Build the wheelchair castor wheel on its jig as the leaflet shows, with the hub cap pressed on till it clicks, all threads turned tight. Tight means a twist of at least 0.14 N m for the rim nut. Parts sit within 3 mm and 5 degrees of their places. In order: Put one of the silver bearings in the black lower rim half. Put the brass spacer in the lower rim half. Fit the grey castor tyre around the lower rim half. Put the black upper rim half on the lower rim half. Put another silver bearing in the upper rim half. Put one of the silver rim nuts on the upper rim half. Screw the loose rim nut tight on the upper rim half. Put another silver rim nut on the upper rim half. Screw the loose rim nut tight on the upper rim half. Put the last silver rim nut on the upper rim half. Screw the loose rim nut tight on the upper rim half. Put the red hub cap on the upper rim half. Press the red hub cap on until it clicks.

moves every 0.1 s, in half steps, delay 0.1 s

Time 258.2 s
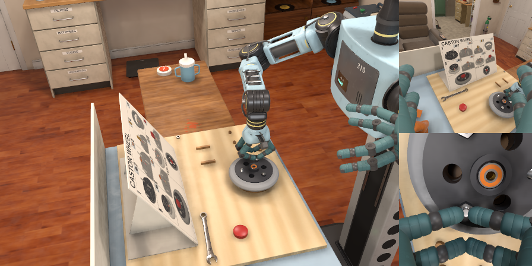C538 R530718496501600500402500478003t519491609i519510609m481506607r481494608e537668572 L562621400412528538536489593112t519566631i519434631m481434631r481566631e633678386

hold
R504502502500514500500t500507495i500490493m500493495r500507495
R508502503500542500500
R512502503502564500500i500489492m500492494r500508494
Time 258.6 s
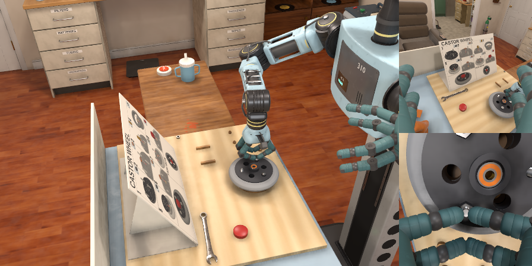C538 R531718496501600499401500483003t519491609i519510609m481506608r481494608e537668572 L562621400412528538536489593112t519566631i519434631m481434631r481566631e633678386

R514500503502578500500
R512502501500566500500t500508494i500488491m500491493r500509493
R508502503500542500500t500509493i500487490r500509492
Rm500490492r500510492
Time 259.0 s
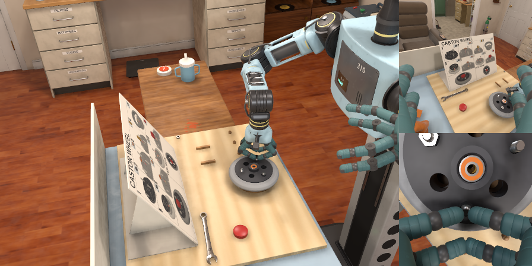C538 R532718496500600499403500523003t519491609i519510609m481505607r481495607e538671572 L562621400412528538536489593112t519566631i519434631m481434631r481566631e633678386

Ri500486489
Rt500510492i500485488m500489491r500511491
hold
R502502504500504500500i500484487m500488490r500512490
R504502502500528500500
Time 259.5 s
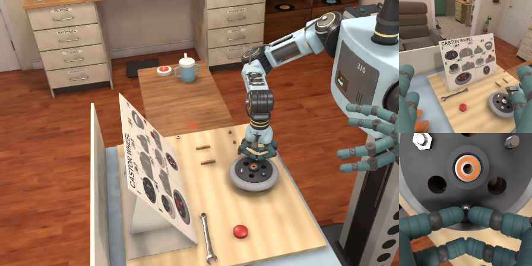C538 R533718496500600500404500528003t519491609i519510609m481505607r481495607e539672572 L562621400412528538536489593112t519566631i519434631m481434631r481566631e633678386

R508500499500558500500t500511491i500483486m500488489r500513489
R512500497500578500500e509516491
R510502497500582500500t500512490i500483485m500487488r500513488e509516489
R508502497500558500500
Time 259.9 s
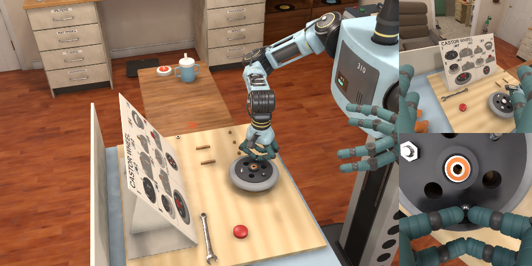C538 R534718495500600500419500558003t519491609i519510609m481505607r481495607e540674571 L562621400412528538536489593112t519566631i519434631m481434631r481566631e633678386

Ri500482484m500486487r500514487
R502500502500510500500t500513489i500481483m500485486r500515486
hold
Rt500514488i500481481m500485485r500515485
